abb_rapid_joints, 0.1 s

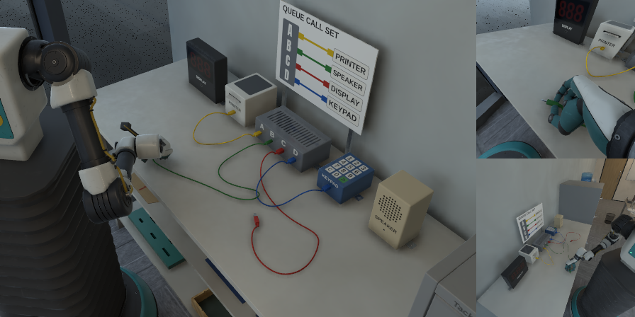R joints -38 20 120 13 -34 44, 281 -260 16, 20 43 -88, 92 -40 1, 0, tips 18 35 106, 19 56 107, 7 44 66, -10 41 59, -21 40 53. Torso joints 407. Base. Camera -966 -700 1119, 75 8 -65, 11 -99 0
MoveAbsJ [-38.2,20.0,120.3,13.3,-34.5,44.4], vmax, fine, tool0;
g_MoveTo 0.5;
Set_thumb [18.1,34.5,105.7];
Set_index [19.1,56.4,107.5];
Set_middle [6.7,43.6,66.2];
Set_ring [-9.6,40.6,58.6];
Set_little [-21.2,40.1,53.3];
Set_torso [407.5];
Set_base [0.0,0.0,0.0];

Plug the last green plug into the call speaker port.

MoveAbsJ [-40.6,23.4,123.8,1.8,-35.6,60.9], vmax, fine, tool0;
g_MoveTo 0.0;
Set_thumb [18.5,37.2,103.8];
Set_index [19.7,52.5,105.3];
Set_middle [6.7,43.6,64.6];
Set_ring [-9.6,41.4,57.1];
Set_little [-21.0,40.6,52.4];
Set_base [0.1,-0.1,0.0];
